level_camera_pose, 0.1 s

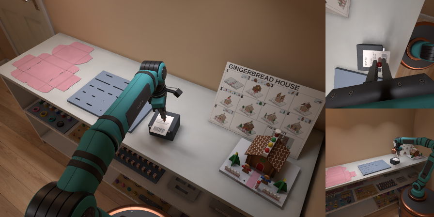R -33 791 732, 13 99 -1, -10 0 -100, 12. Camera 959, -3 72 69, 100 5 0
R492698433513599499490500400012

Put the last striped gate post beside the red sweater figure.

R509698420514599499488500401000
